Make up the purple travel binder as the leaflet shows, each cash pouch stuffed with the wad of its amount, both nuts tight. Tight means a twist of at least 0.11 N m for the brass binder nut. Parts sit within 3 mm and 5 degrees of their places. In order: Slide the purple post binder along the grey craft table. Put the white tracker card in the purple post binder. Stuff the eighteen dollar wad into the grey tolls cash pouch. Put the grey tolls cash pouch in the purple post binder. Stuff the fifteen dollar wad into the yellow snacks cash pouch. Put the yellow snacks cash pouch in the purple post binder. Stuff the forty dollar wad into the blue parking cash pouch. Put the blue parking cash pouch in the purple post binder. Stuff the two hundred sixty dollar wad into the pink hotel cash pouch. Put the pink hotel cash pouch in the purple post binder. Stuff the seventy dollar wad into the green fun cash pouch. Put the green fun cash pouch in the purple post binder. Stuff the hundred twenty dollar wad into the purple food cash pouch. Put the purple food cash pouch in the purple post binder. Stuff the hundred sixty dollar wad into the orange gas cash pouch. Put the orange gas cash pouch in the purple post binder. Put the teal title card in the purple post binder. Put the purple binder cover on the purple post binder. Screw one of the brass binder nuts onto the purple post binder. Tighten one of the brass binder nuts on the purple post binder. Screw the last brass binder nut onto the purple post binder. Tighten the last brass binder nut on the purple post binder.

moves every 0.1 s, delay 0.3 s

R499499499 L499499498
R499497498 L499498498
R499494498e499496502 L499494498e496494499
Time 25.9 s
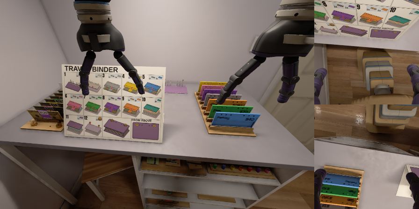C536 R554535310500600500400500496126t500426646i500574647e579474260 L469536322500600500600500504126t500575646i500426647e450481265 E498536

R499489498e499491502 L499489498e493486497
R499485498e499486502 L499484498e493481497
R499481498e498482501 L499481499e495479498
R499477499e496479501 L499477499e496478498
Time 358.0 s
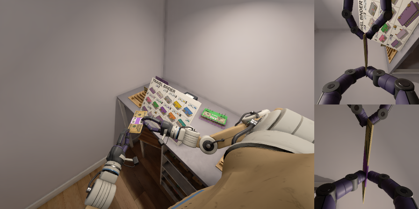C539 R482608354409497540503400499004t500489645i500509646e592579323 L465608336514502599504600497000t500505644i500494646e421599222 E460539

Ri500501500
R501498497t500502500
R506498495
R512500493500499500500
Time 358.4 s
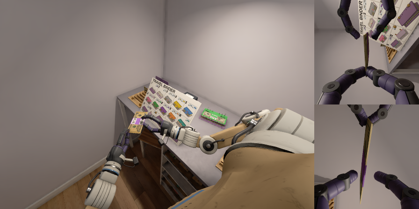C539 R482608354409497540503400499025t500478646i500520646e592579323 L465608336514502599504600497000t500505644i500494646e421599222 E460539

R520507492499493497500
R526514493497486493500
R533521495497478488500
R539525497497472483500
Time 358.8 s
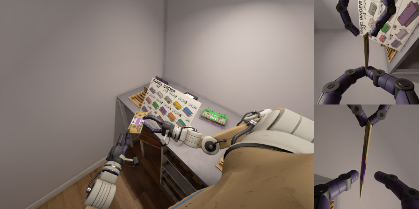C539 R486608352408498539503400500024t500479646i500520646e595575323 L465608336514502599504600497000t500505644i500494646e421599222 E460539

R546523498499471480500
R553519498500472479500
R560514498502475479500
R564510498504477479500
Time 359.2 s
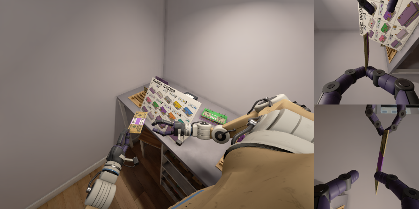C539 R500618350402517507483401501024t500479646i500520646e600559327 L465608336514502599504600497000t500505644i500494646e421599222 E460539

R566505497506480479500
R566500496507483480500 L500499498
R566497495508486481500
R566496495509488482500
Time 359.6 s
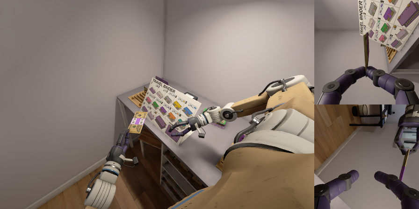C539 R525625349414545477457411487024t500479646i500520646e603544327 L465608336514502599504600497000t500505644i500494646e421599222 E460539

R566496494510489482500
R567496494510490483500
R567496493511492483500
R565496493511494484500
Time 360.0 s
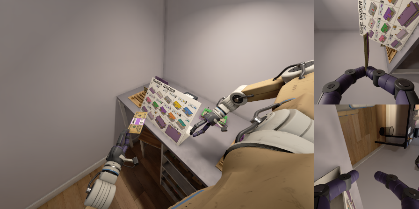C539 R553626348434569470439427468024t500479646i500520646e605531325 L465608336514502599504600497000t500505644i500494646e421599222 E460539

R566497493512494484500
R567498493512495485500
R566500492512496486500
R565501491513497486500
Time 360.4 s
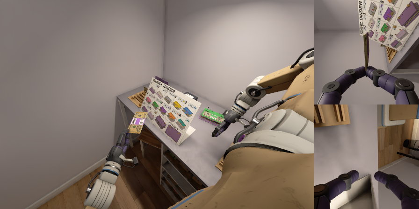C539 R581625347454586477429449452024t500479646i500520646e605518320 L465608336514502599504600497000t500505644i500494646e421599222 E460539

R564504491514497486500
R563505491514497487500
R556507491513497489500
R547507492511498491500
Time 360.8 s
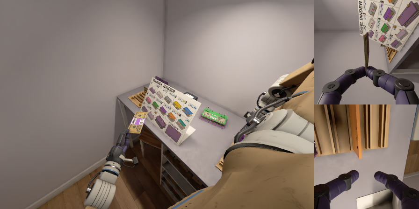C539 R610626344474596492424474440024t500479646i500520646e607513315 L465608336514502599504600497000t500505644i500494646e421599222 E460539

R534506493509499494500
R520503495506499496500
R509501497
hold
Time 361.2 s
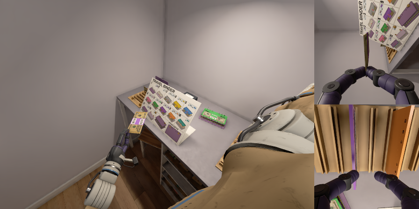C539 R632630342487599507424495435024t500479646i500520646e610516311 L464608336514502599504600497000t500505644i500494646e420599222 E460539

hold
hold
R499501499t500505500i500496500
R499503500
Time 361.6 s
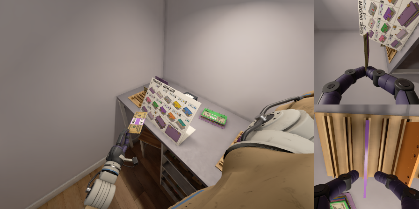C539 R636631342489599511425499434024t500479646i500520646e611517310 L464608336514502599504600497000t500505644i500494646e421599222 E460539

R499507501500500499500t500505500i500496500
R499510502t500505500i500496500
R498513501t500505500i500496500
R499512499t500505500i500496500
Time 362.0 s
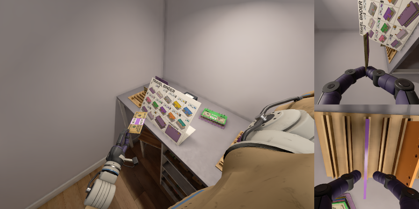C539 R636633342490599511425499434016t500484646i500517646e611518311 L464608336514502599504600497000t500505644i500494646e421599222 E460539

R500509498t500505500i500496500
R500505498t500505500i500496500
R500502498t500505500i500496500
Rt500505498i500492497
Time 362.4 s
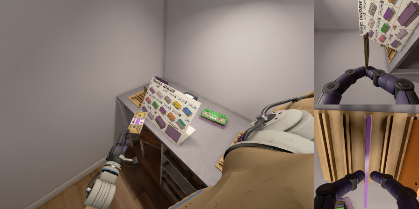C539 R636638343490599511425500434005t500490646i500512646e612523313 L464608336514502599504600497000t500505644i500494646e421599222 E460539

Rt500516491i500474486
Rt500526482i500460472
Rt500529479i500458467
R499492498t500529480i500457468
R499484498
R499472498501500500500t500528481
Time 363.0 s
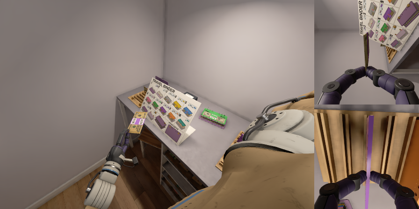C539 R636639343490599511425500434000t500495645i500510646e612524313 L464608336514502599504600497000t500505644i500494646e421599222 E460539

R499462499i500457468
R500455498
R498455498
R487461499497500503500
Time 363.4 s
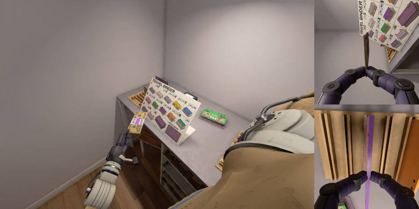C539 R636631343491599512425501434000t500495645i500510646e610515310 L464608336514502599504600497000t500505644i500494646e420599222 E460539

R474469499494500507500
R457480500490501511500 Lt500473482i500542465
R443489501487501514500
R436496501485502516500
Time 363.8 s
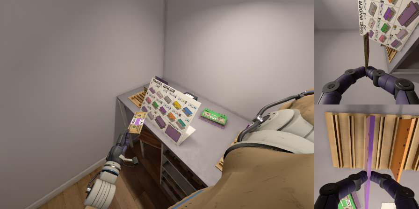C539 R632615343489599509425497434000t500495645i500510646e606503308 L464608336514502599504600497000t500505644i500494646e421599223 E460539

R435500502486502516500
R436504502487502516500
R436506503487503515500
R437508504487503515500
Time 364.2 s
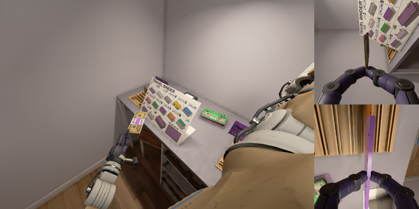C539 R608611343470595492426471439000t500495645i500510646e602502312 L464608336514502599504600497000t500506644i500494646e421599222 E460539

R436511504487504516500
R437513505488505516500
R437513506489506516500
R438513505489508516500
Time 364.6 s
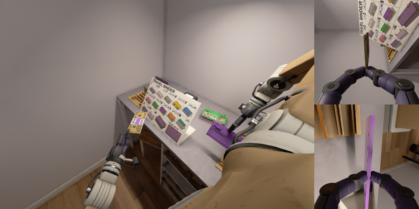C539 R581614345450583476433446449000t500495645i500510646e603512319 L465608336514502599504600497000t500506644i500494646e421599222 E460539

R437513505489510517500
R438511505490513518500
R437509505490516519500
R441502503491520520500
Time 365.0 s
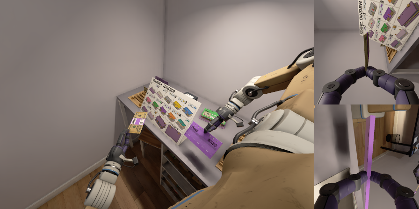C539 R554620347430565469444424467000t500495645i500510646e605531325 L465608336514502599504600497000t500506644i500494646e421599222 E460539

R445495501492524522500
R454485498495527522500
R463479496496528521500
R471474495497528519500
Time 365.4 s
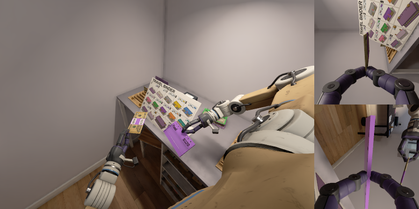C539 R528622349410539480462408491000t500495645i500510646e603546327 L465608336514502599504600497000t500506644i500494646e421599222 E460539

R480473494498525517500
R488478495500519512500
R494486497500512507500
R497493498500506504500
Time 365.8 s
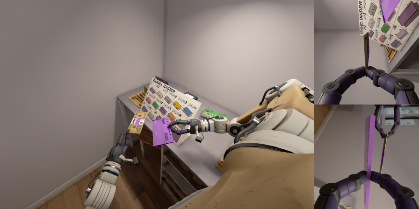C539 R513613349402512514489401506000t500495645i500510646e603554326 L465608336514502599504600497000t500506644i500494646e421599222 E460539

Rt500527482i500457467
hold
R500498498
R499498498
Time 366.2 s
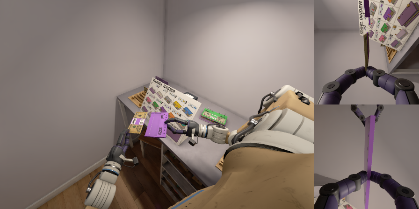C539 R510608349404503528499400508000t500495645i500510646e602557325 L465608336514502599504600497000t500506644i500494646e421599222 E460539

R496499499500500502500
R492500500500500504500
R488500501
R486500501500500502500
